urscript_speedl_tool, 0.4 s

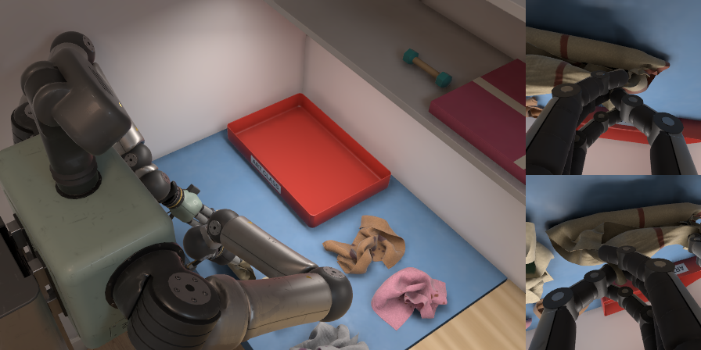R -74 1252 921, 24 82 52, -63 -28 73, 0, tips 0 -5 143, 23 -5 143, 0 11 149, -23 -7 143. L -146 1268 1039, 47 84 26, -58 7 81, 0, tips 0 6 144, 23 5 143, 0 -10 149, -23 7 143. Base. Camera 1349, 0 73 69, 100 -1 0

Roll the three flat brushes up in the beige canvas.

speedl(in_tool([0.004, -0.001, -0.002, 0.00, -0.01, 0.00]), a=5) # right
rq_move(255) # right
set_thumb([0.000, 0.000, 0.000]) # right
set_index([0.000, 0.000, 0.000]) # right
set_middle([0.000, 0.000, 0.000]) # right
set_ring([0.000, 0.000, 0.000]) # right
speedl(in_tool([0.003, 0.000, 0.000, 0.00, -0.01, 0.00]), a=5) # left
rq_move(255) # left
set_thumb([0.000, 0.000, 0.000]) # left
set_index([0.000, 0.000, 0.000]) # left
set_middle([0.000, 0.000, 0.000]) # left
set_ring([0.000, 0.000, 0.000]) # left
set_base([0.000, 0.000, 0.000])
